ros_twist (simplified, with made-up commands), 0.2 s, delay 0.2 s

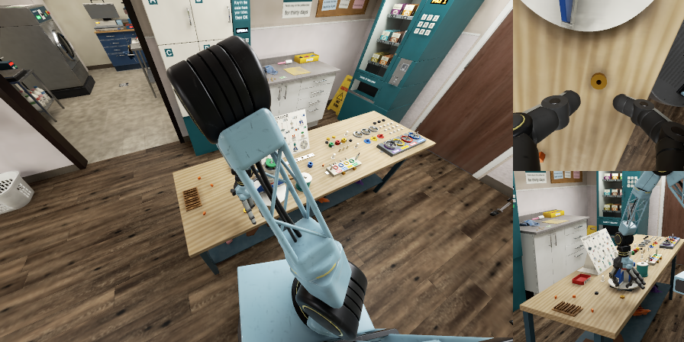R 518 180 91, 0 0 -100, -88 -47 0, 38, tips 0 -34 175, 30 119 161, 0 27 176, -30 122 160. Base. Camera 19 193 876, 67 -10 -74, -14 -99 0

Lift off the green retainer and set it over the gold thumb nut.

twist: {linear: {x: 0.090, y: -0.126, z: 0.229}, angular: {x: -0.03, y: 0.00, z: 0.53}}
gripper: {position: 0.072}
thumb: {thumb_x: 0.000, thumb_y: 0.000, thumb_z: 0.000}
index: {index_x: 0.000, index_y: 0.000, index_z: 0.000}
middle: {middle_x: 0.000, middle_y: 0.000, middle_z: 0.000}
ring: {ring_x: 0.000, ring_y: 0.009, ring_z: -0.004}
cmd_vel: {linear: {x: 0.000, y: 0.000}, angular: {z: 0.00}}
